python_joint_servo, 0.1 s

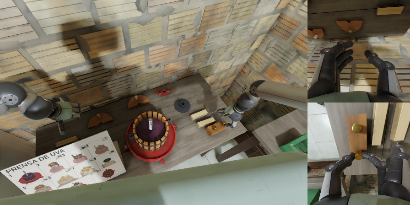R joints 54 65 -93 77 -52 -1 84, 423 -488 85, -3 8 -100, 97 26 0, 13, tips 0 -16 144, 23 81 144, 0 14 146, -23 81 144. L joints 67 69 -86 121 -63 -35 49, 502 329 273, 41 5 -91, -12 99 0, 27, tips 0 23 145, 23 -22 146, 0 -21 147, -23 -21 147. Torso joints 920. Base. Camera 124 -11 873, 54 -8 -84, -15 -99 0
right.servo_j([0.944, 1.141, -1.623, 1.336, -0.913, -0.017, 1.474])
right.gripper.move(0.013)
right.move_thumb(0.000, -0.016, 0.144)
right.move_index(0.023, 0.081, 0.144)
right.move_middle(0.000, 0.014, 0.146)
right.move_ring(-0.023, 0.081, 0.144)
left.servo_j([1.178, 1.201, -1.500, 2.104, -1.099, -0.619, 0.864])
left.gripper.move(0.027)
left.move_thumb(0.000, 0.023, 0.145)
left.move_index(0.023, -0.022, 0.146)
left.move_middle(0.000, -0.021, 0.147)
left.move_ring(-0.023, -0.021, 0.147)
torso.move(0.920)
base.move(0.000, 0.000, 0.000)

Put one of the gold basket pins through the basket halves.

right.servo_j([0.991, 1.208, -1.590, 1.435, -0.991, -0.034, 1.500])
right.gripper.move(0.000)
right.move_thumb(0.000, 0.000, 0.137)
right.move_index(0.023, 0.079, 0.145)
right.move_middle(0.000, -0.012, 0.132)
right.move_ring(-0.023, 0.079, 0.145)
left.servo_j([1.178, 1.202, -1.500, 2.105, -1.099, -0.619, 0.863])
left.gripper.move(0.028)
left.move_thumb(0.000, 0.024, 0.145)
left.move_middle(0.000, -0.022, 0.147)
